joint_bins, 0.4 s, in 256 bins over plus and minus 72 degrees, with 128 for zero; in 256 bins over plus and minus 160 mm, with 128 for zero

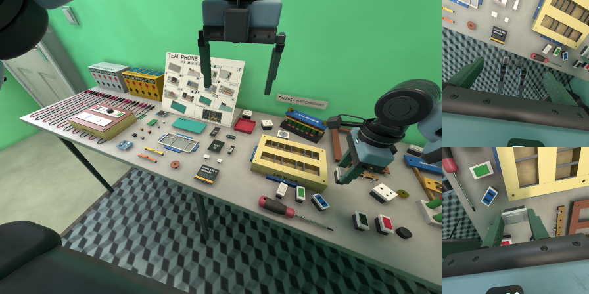R joints 116 43 -79 95 87 -99 -32, 548 -238 109, 1 -1 -100, 99 -11 1, 43. L joints 154 16 -97 75 122 -101 60, 514 71 332, 0 0 -100, 0 -100 0, 110. Torso joints 372. Base. Head 15 44. Camera 206 21 457, 70 19 -69, 26 -97 0

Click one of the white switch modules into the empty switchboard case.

131 106 125 106 127 129 129 78 128 128 128 128 128 128 128 255 128 128 128 128 128 128
